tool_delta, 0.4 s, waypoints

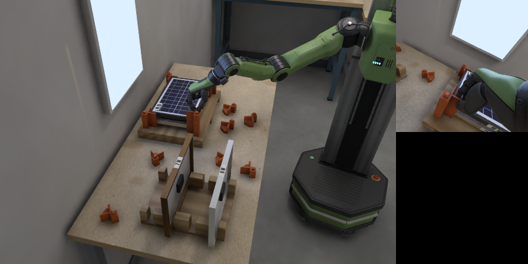R -11 827 1140, -10 98 -18, -98 -6 21, 2, tips 16 36 124, 24 54 125, 6 53 124, -10 43 56. Base. Camera 972, 0 64 77, 100 0 0

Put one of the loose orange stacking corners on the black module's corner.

R500500498500500500499t500499500i500501500m500501500r500499500
